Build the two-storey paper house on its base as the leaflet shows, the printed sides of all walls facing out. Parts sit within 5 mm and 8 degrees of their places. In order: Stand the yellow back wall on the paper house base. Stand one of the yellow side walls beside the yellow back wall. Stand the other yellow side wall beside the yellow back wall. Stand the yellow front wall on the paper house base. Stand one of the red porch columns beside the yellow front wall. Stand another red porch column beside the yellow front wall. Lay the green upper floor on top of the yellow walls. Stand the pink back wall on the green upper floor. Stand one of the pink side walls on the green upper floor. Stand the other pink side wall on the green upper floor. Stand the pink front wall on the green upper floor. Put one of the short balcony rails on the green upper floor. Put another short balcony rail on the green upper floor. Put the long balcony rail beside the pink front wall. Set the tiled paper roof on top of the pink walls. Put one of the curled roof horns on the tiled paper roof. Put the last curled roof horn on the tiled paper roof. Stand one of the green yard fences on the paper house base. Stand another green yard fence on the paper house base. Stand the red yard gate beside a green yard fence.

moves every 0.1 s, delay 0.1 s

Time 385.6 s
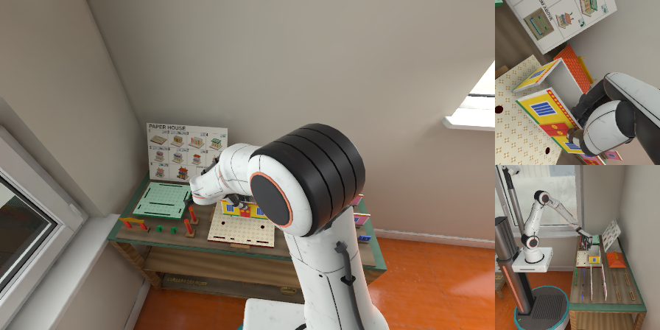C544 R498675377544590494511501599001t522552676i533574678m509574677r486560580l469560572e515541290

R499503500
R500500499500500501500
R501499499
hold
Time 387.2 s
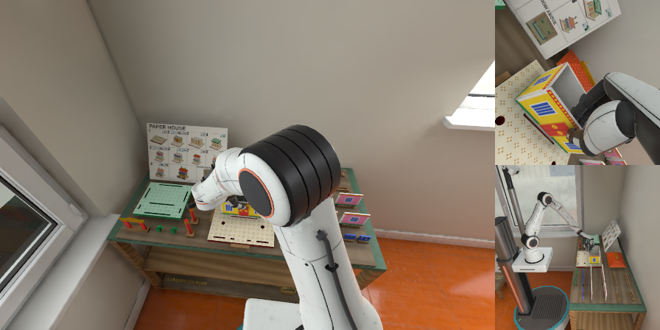C544 R497682382543590500508496600001t522552676i533574678m509574677r486560580l469560572e512544294

R501504499
R501504499
R501504499
R501504499
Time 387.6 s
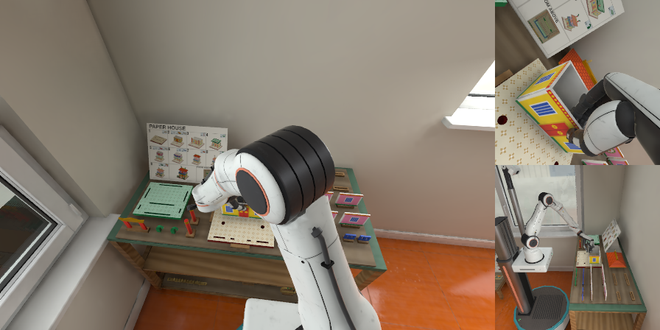C544 R497684382543590500508496600001t522552676i533574678m509574677r486560580l469560572e511546295

R501504499
hold
hold
R500499499
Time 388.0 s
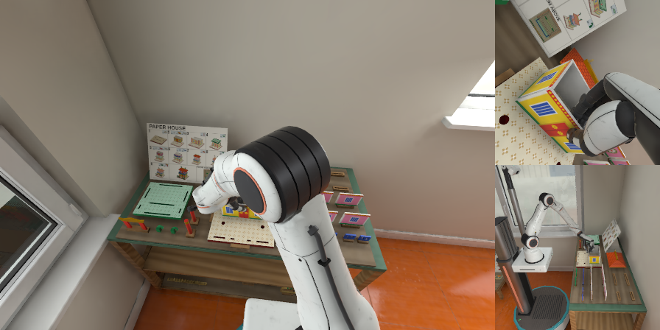C544 R497686382543590500508496600001t521552676i533574678m509574677r486560580l469560572e511546296

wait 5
R501499498t501508498i499496499m499496498
Rt501500500i500499500m500499500
R501498498t500499500i500501500m500501500
Rt500499500i500502500m500502500
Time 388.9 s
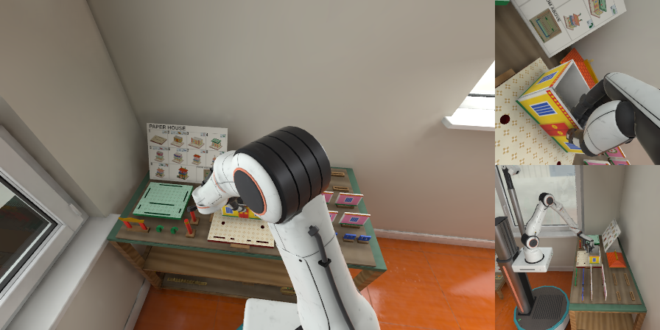C544 R497686382543590500508496600002t522551676i533575678m509574678r486560580l469560572e511546296

Rt500499500i500503500m500503500
Rt500498500i500503500m500503500
Rt500497500i500503500m500504500r500500501l500500501
Rt500498500i500506500m500506500r500497504l500499502
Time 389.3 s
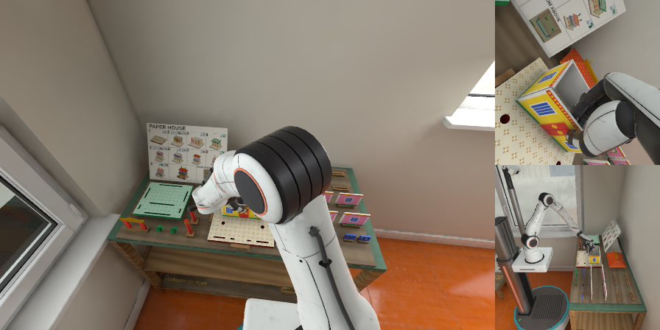C544 R497685381543590500508496600007t522549676i533578678m509578678r486560580l469560572e511546296

Rt500500501m500505500r500498509l501497507
Rt500502500r500499507l502495507
Rr500500504l501498507
Rt500501500m500501500r500500503l500501504
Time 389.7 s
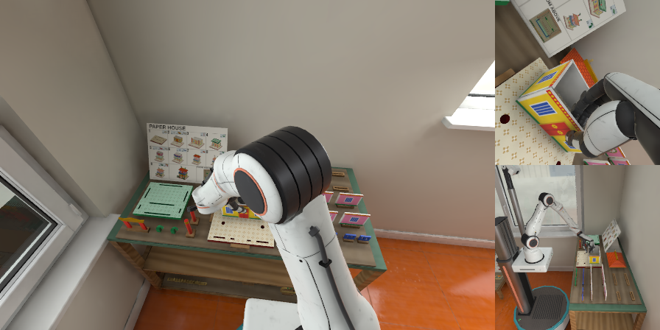C544 R497685381543590500508496600014t521548677i533584678m509583678r486558587l469556579e511546296

Rr500500503l500501504
Rr500500503
R501497500t500494500i500506500m500506500r500500503
R501494500t500489500i500512500m500511500l501499501
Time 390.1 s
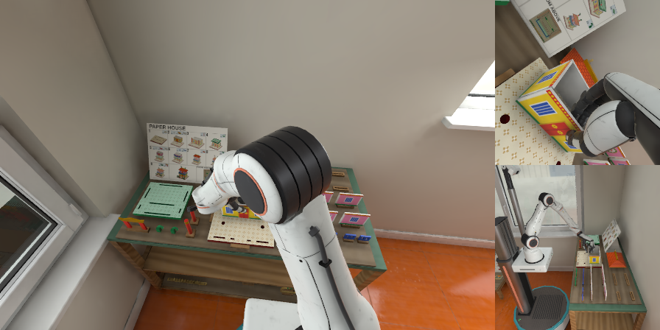C544 R497685381543590500508496600014t521549677i533584678m509584678r486558591l469556584e511546296

R501487499t500487500i500513500m500513500r500500502
R501478499t500491500
R498470501499496502500
R493465503496490504500
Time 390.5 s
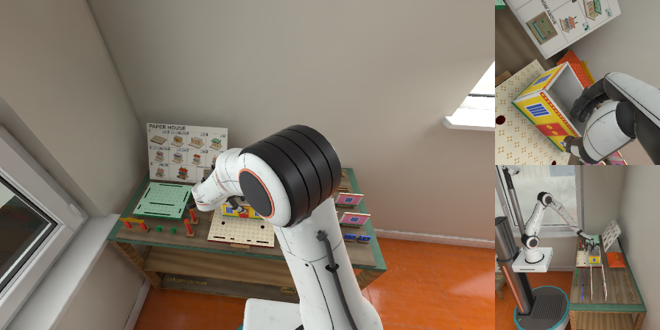C544 R497680382543590500508496600040t521536677i533597678m509598678r486557594l470555585e513544293

R486465505492485506500
R480470507490480508500
R477478506490478508500
R477484503492480508500
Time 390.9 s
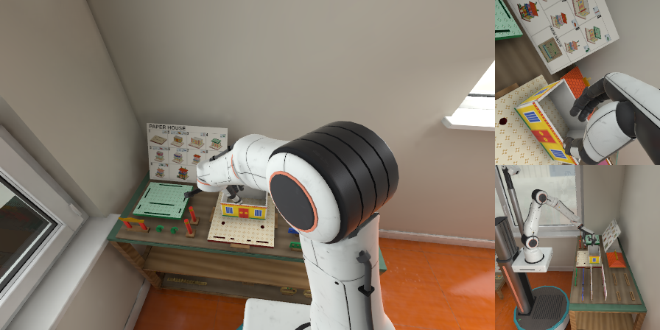C544 R490666384535594499486506599043t521534677i533598678m509599678r486557594l470555585e522537285

R476487501494481507500
R475490497495480507500
R474494493496480507500
R473497489498481507500
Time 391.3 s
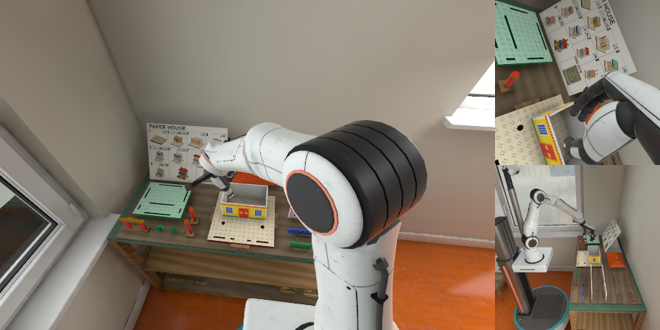C544 R479661384527596499455513589043t521534677i533598678m509599678r486557594l470555585e525536284

R471500486498482508500
R472503484499483508500
R473506483499484507500
R474508482499484505500
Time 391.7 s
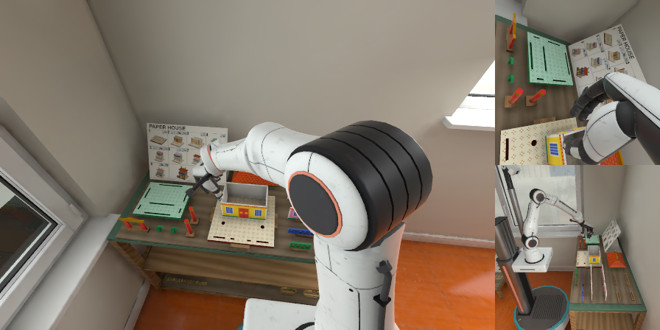C544 R466661379518598504431510572043t521534677i533598678m509599678r486557594l470555585e525536283

R473510482498483505500
R473513481497482504500
R473515480497480504500
R474518479496478504500
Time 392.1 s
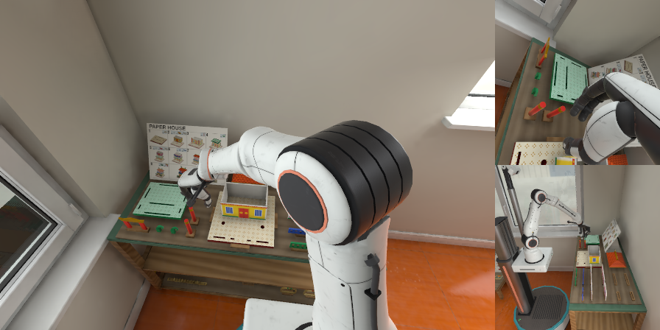C544 R454666372512599506415507551043t521534677i533598678m509599678r486557594l470555585e522537286

R476520480495477505500
R481519483494479507500
R486516486494483508500
R493509492496490506500
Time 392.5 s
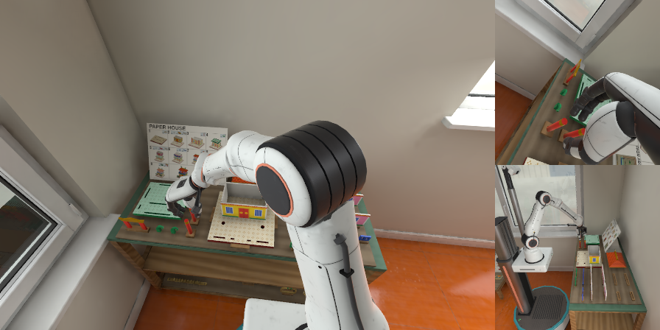C544 R443674364505600503402504520043t521534677i533598678m509599678r486557594l470555585e517542293

hold
R500500498
hold
hold
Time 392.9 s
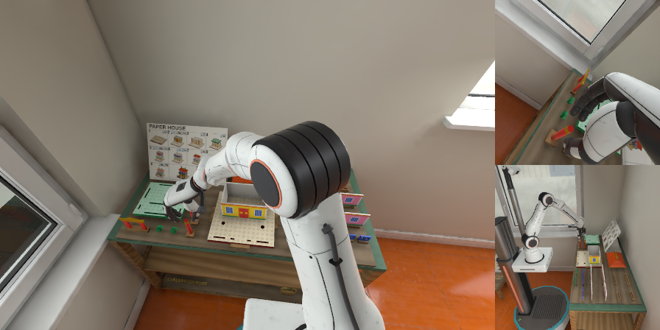C544 R441676362500600501401500511043t521534677i533598678m509599678r486557594l470555585e516544297

hold
R500505500501500501500t500505500i500495500m500496500
R500511501502500503500t500506500
R500517501i500494500m500495500
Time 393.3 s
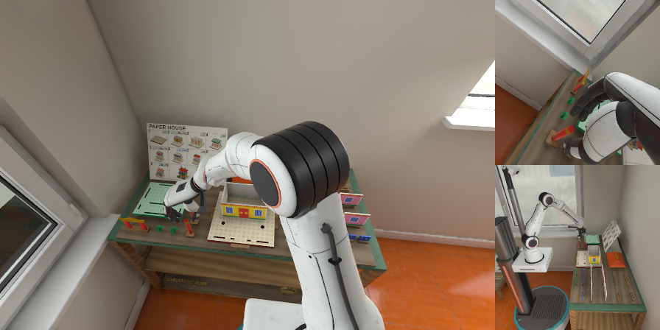C544 R440677362499600501401499511041t521535677i533597678m509598678r486557594l470555585e516545297

R500519500t500504500i500494500m500495500
R500516499t500504500i500494500m500495500
R501509499t500504500i500494500m500495500
R501503499t500504500i500494500m500495500
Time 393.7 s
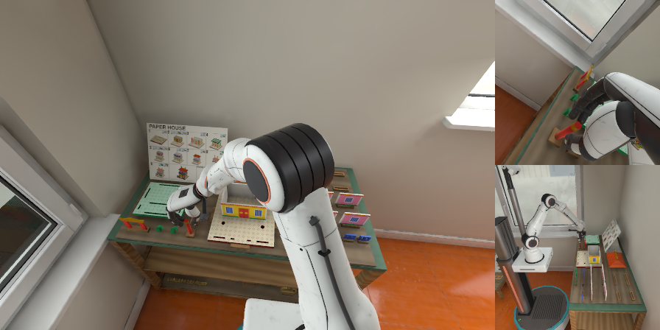C544 R440685362497600502401497511026t522542677i533589678m509591678r486557594l470555585e514548301

R501500499t500504500i500494500m500495500
Rt500504500i500494500m500495500
Rt500504500i500494500m500495500
Rt500504500i500494500m500495500
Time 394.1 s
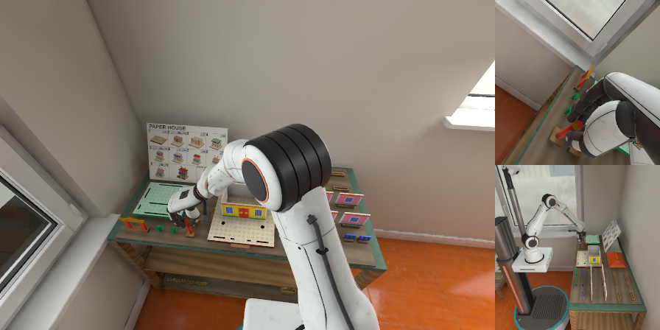C544 R440686362497600502401497511014t522547677i533581678m509585678r486557594l470555585e513549302

Rt499504500i500494499m500495500
Rt500501500i500498500m500499500
Rt500508497i499497498m499497498r500500498l500501498
Rt501515495i499495498m499494497r500500496l501500496
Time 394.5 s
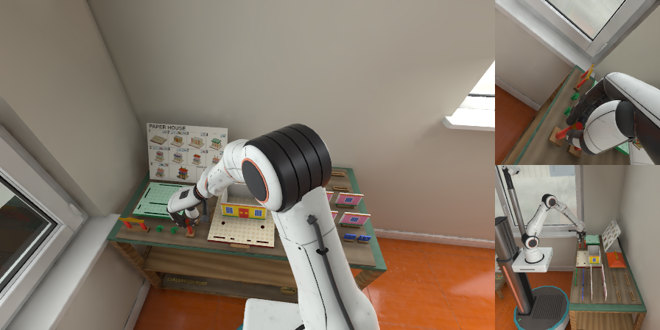C544 R440686362497600502401497511007t522549677i534575678m509581678r486557594l470555585e513549302

Rt502518494i498492497m499492496r500500496l501501496
Rr500500496l501501496
Rt501516495m500490496r500500496l501501496
Rt501513496i499495498m500491496r500500496
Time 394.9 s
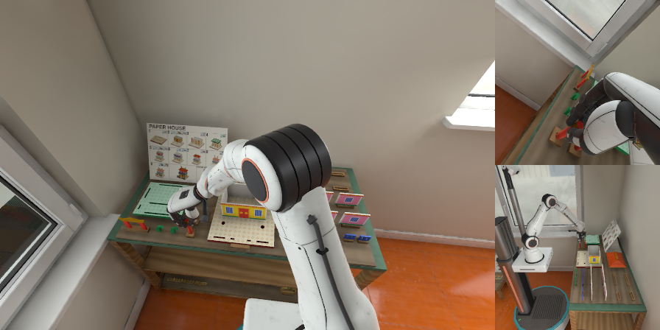C544 R440686362497600502401497511003t522553676i533574678m508581678r486557589l470556580e513549302

Rt500510497i499496498m500493497r499501496l500501497
R501495499r499501496l500501497
R501491499r500501496l500501497
R501488499i499496499r500501497l500501497
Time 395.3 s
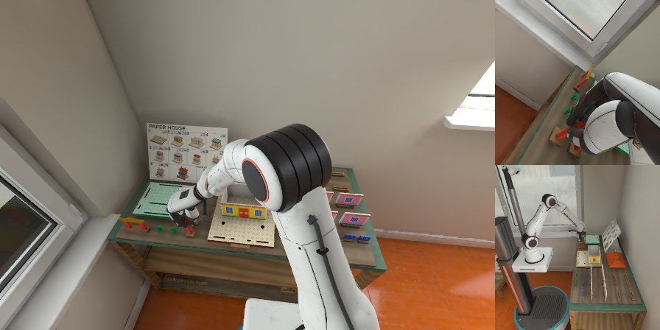C544 R440686362497600502401497511003t522553676i533574677m509581678r486558584l470558576e514548301

R503487500
R514484503500499499500r499502498l500501498
R528482507499499498500
R541483511498499498500t500512496m500492496r499502499
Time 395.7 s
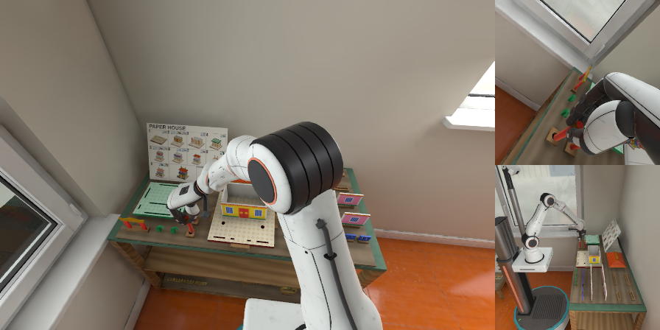C544 R443680363498600502401497511003t522553676i533574678m509581678r486559581l469559573e516546299

R548487514498498499500t500514496i499495498m500491496
R551495515498499499500t500515495i499494498m500490496r500501499
R550503514t500516494m499490495
R541508510499501499500
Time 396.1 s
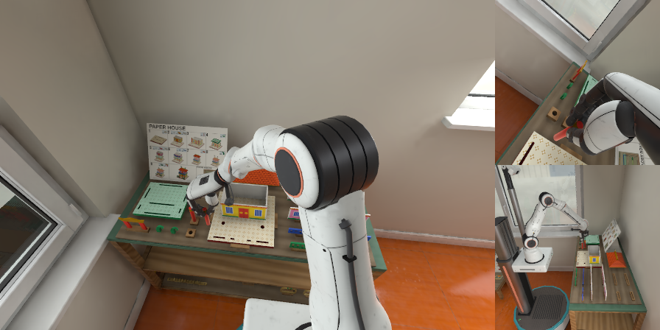C544 R462675369499600501400499509003t522553676i534573678m509581678r485561580l469559572e525543298

R528509506500502499500t500516495m499489495
R515506503
R505501500
hold
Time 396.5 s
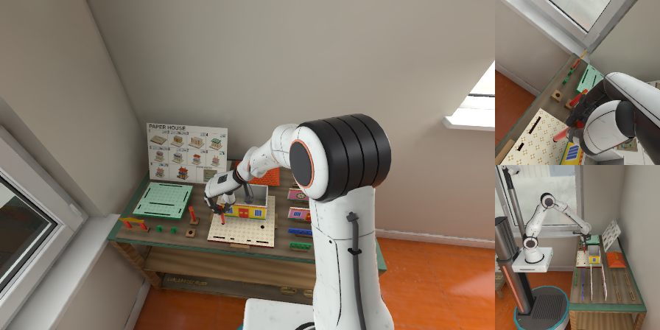C544 R474678372499600500401499511002t522553676i534573678m509581678r486561579l469559572e529544301

hold
R500504501501500501500
R500508502501500503500
R500507501501500503500
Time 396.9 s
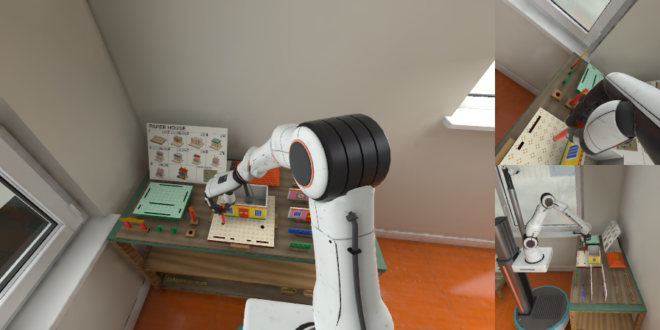C544 R474679373499600501401499511002t522553676i534573678m509581678r486561579l469559572e529544302

hold
R501499499
hold
hold
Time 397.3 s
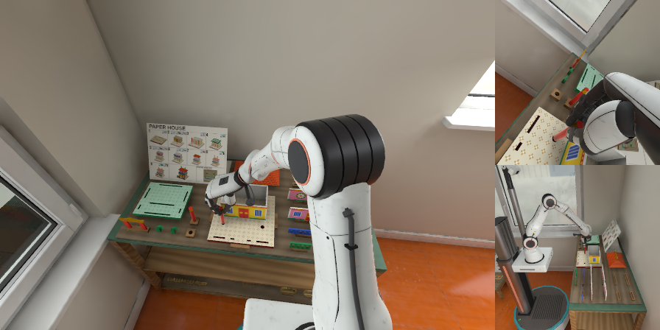C544 R474681373496600502401496511002t522553676i534573678m509581678r486561579l469559572e529545303

R501500499500500501500
R501502499
R501503499
R501502499
R501502499
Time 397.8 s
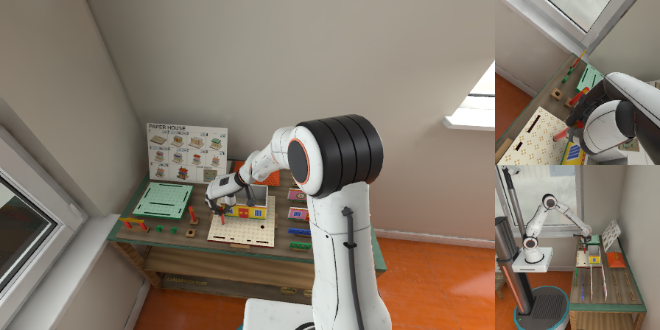C544 R474682373496600501401496511002t522553676i534573678m509581678r486561579l469559572e529546304

R501502499
R501502499
R501503499
R501504499
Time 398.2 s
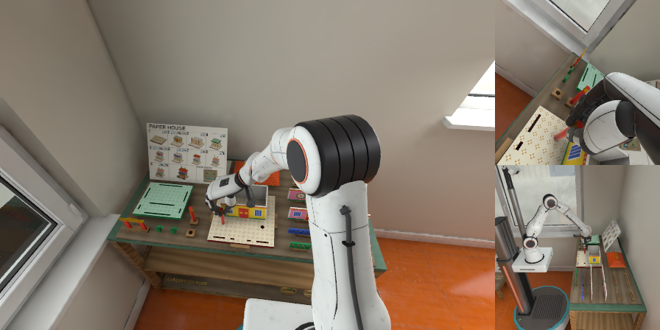C544 R474683373496600501401496511002t522553676i534573678m509581678r486561579l469559572e529546305

R501503499
R501503499
R501502499
R501501499
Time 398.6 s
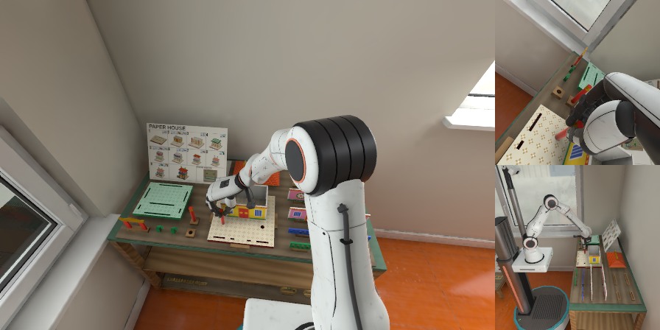C544 R474685373496600501401496511002t522553676i534573678m509581678r486561579l469559572e529547306

R501499499m500488494
hold
hold
hold
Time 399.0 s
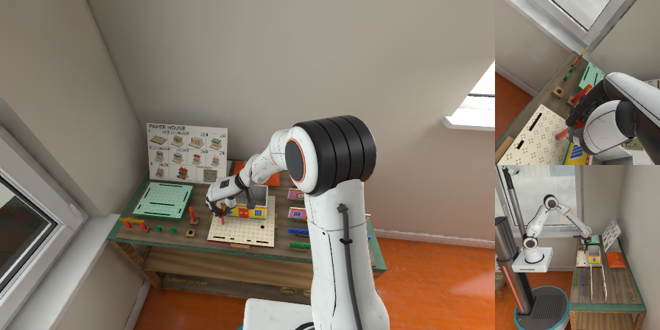C544 R474685373496600501401496511002t522553676i534573678m509581678r486561579l469559572e529547306

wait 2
Rt500509497i499497499m499493497
R501498499t500502500i500499500m500499500
Rt500499500i500501500m500501500
Rt500499500i500502500m500501500
Rt500498499i500503499m500502499
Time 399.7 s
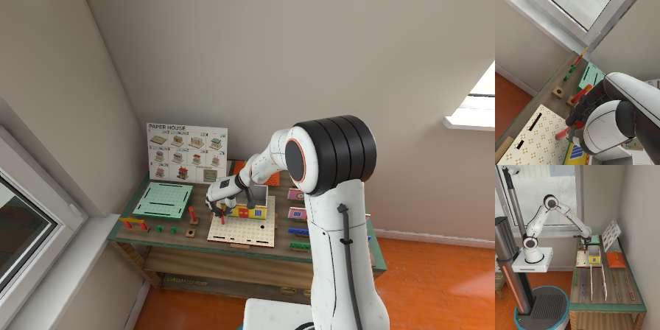C544 R474685373496600501401496511004t522552677i534573678m509582678r486561579l469559572e529547306

Rt500498500i500503500
Rt500492500i500513501m500507500r500498503l501498503
Rt500492500i500514500m500508500r500499505l500498504
Rt500495500i500510500m500504500r500496507l501497508
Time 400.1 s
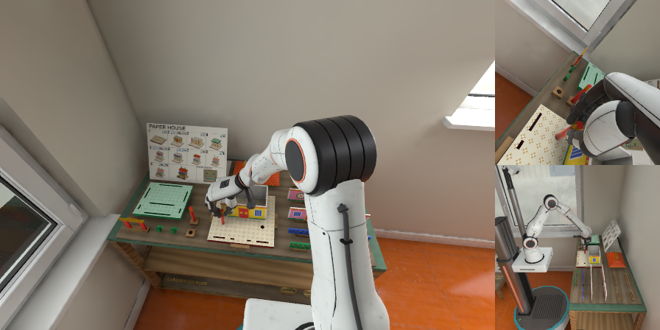C544 R474685373496600501401496511013t522548676i534579678m509586678r486560580l469559573e529547306

R501497499i500504500r500498509l500499506
R501493499t500494500i500507500m500505500r500499506l501499503
R501487499t499491500i500509500m500508500r500501505l501500502
R501479499r500500503l501500502
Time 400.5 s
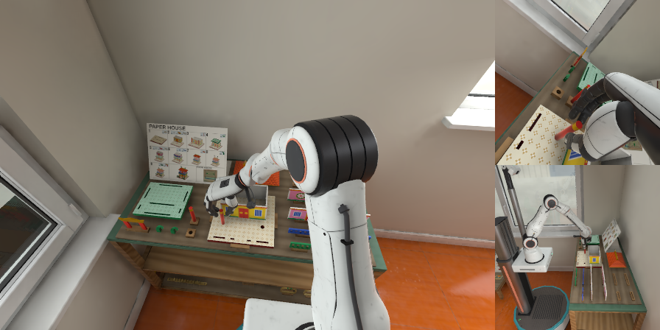C544 R474684373496600502401495511028t522542676i534591678m509592678r486557590l469556580e529546305

R495475500r500500503l500500502
R483477501499499498500l500500503
R470484502499499497500
R458492503499499497500
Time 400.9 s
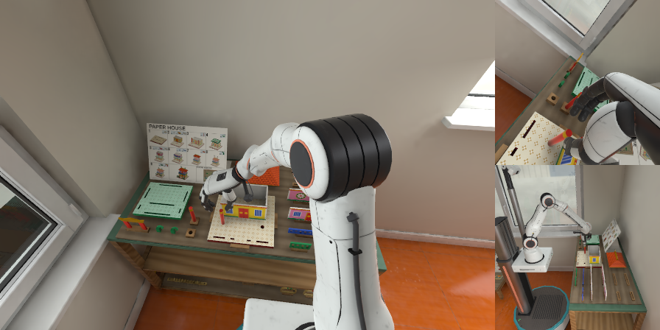C544 R471675374497600501401496511042t521534676i534598678m509598678r486557594l469556583e528543301

R452498504
R452501504500501500500
R459503503
R471507503501501501500
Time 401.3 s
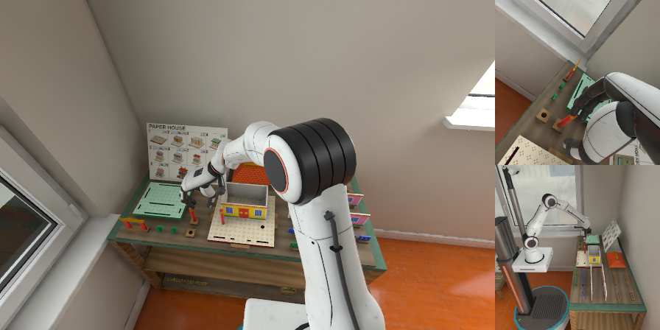C544 R451673376500600499401500510043t521534676i534598678m509598678r486557594l469556584e520547303

R482508502
R493504501
hold
hold
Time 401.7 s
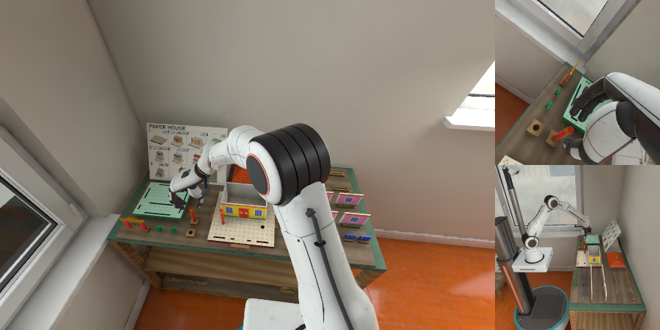C544 R442676377501600499401501511043t521534676i534598678m509598678r486557594l469556584e515551305

R501499499
R501502499501500501500t500504500i500496500m500495500
R501507499503500502500
R502513500503500503500i500496500m500495500
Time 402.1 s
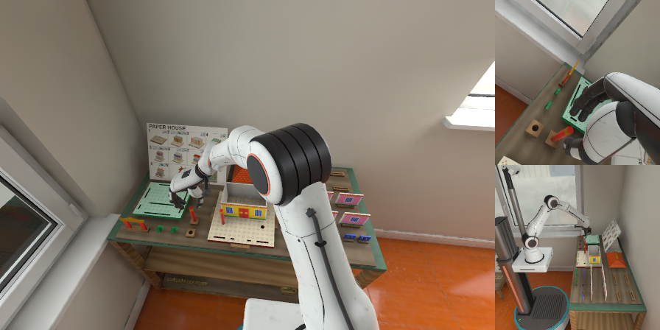C544 R442677377499600500401499511041t521535676i534597678m509597678r486557594l469556584e515551305

R502518500502500502500t500503500i500496500m500495500
R501519499i500496500m500495500
R500514498t500503500i500496500m500495500
R501507499t500503500i500496500m500495500
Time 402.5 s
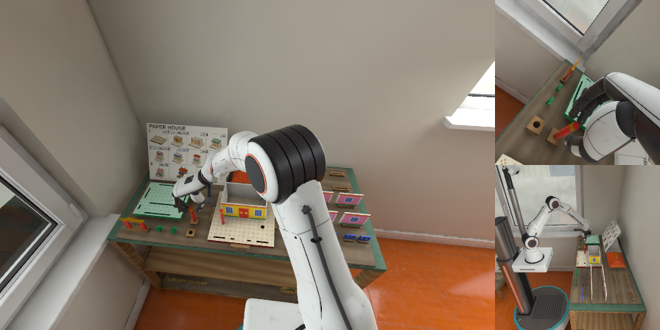C544 R442684377497600503401497511030t521539676i534591678m509590678r486557594l469556584e514553308

R501502499t500503500i500496500m500495500
Rt500503500i500496500m500495500
Rt500504500i500496500m500495500
Ri500496500m500495500
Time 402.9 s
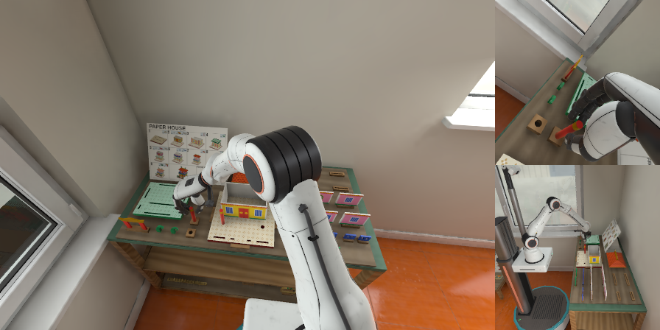C544 R442687377497600503401497511021t521543676i534586678m509583678r486557594l469556584e514554309

Rt500504500i500496500m500495500
Rt500504500i500495500m500495500
Rt500504500i500495500m500495500
Rt500499500i500495500m500500499
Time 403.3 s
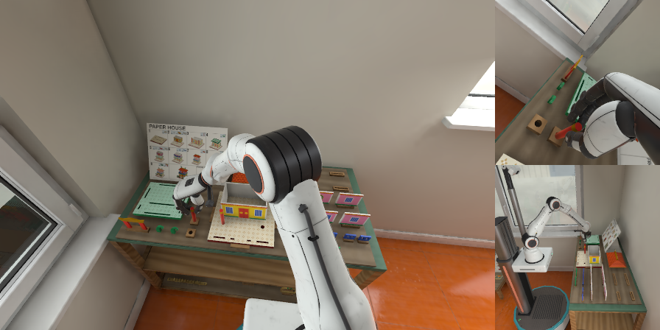C544 R442686377497600503401497511011t522547676i534581678m509578678r486557594l469556584e514554309

Ri499495500
Rt500502500i499499500m499497499
Rt500508499i499499499m499494499r500500498l501500499
Rt501512497i499498498m499493498r500500496l501501496
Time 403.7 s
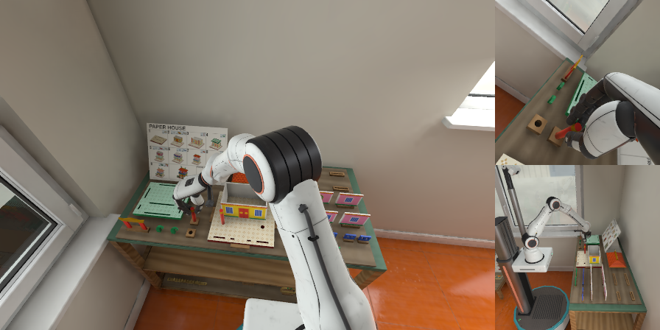C544 R442686377497600503401497511009t522546677i533576678m509577678r486557594l469556584e514554309

Rr500500496
Rt500511497i499496499m500493497r500500496l501501496
Rt500512496i499495498m500492496r500500496l501501497
Rr500500496l500501497
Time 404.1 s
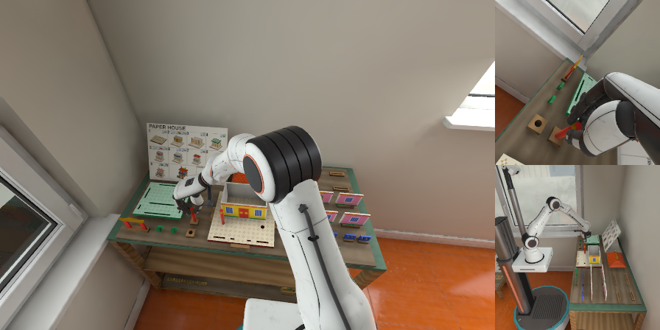C544 R442686377497600503401497511006t522549676i533576677m509576678r486557589l470557580e514554309

Rt499513496r500501496l500500497
Rr500501496l500501497
Rm499492496r500501496l500501497
R501497499t499514496r499501496l500501497
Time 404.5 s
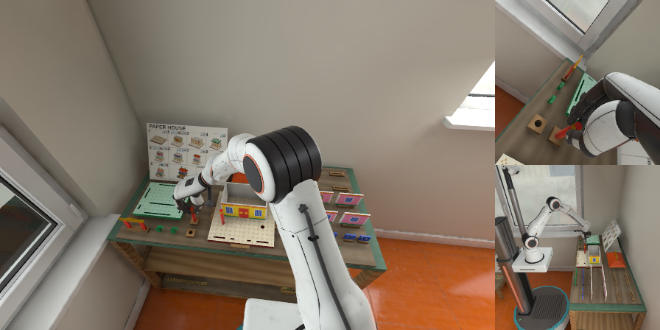C544 R442686377497600503401497511005t522549676i533576677m509576678r486558584l470558576e514554309

R501493499m499491496r499501497l500501497
R501489499i499495499r499502498
R501487499t499515495i499495498
R507485496i499494498r500502499
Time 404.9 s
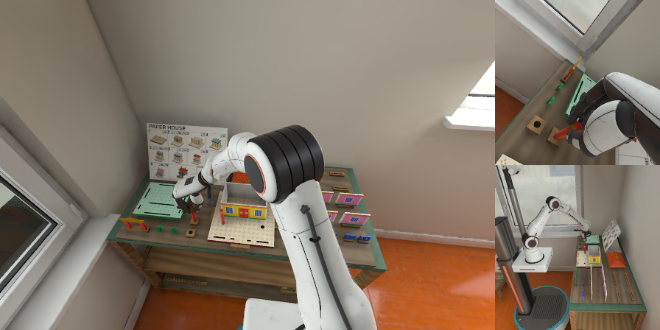C544 R442684377497600503401496511005t522549676i533576677m509576678r486559580l469560572e514553308

R521480489499497499500m500490495
R536480482498495499500
R547484477497493498500t499516495m499489494
R552490476496491498500t499517495
